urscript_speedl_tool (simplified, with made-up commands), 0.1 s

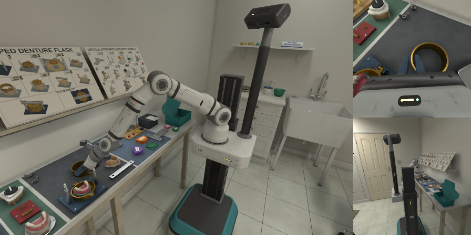R -457 613 678, -72 69 -9, -12 0 99, 16. Base. Camera 645, 2 40 92, 100 -4 0

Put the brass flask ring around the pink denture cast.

speedl(in_tool([0.000, 0.000, 0.000, 0.00, 0.00, 0.00]), a=5)
rq_move(255)
set_base([0.000, 0.000, 0.00])
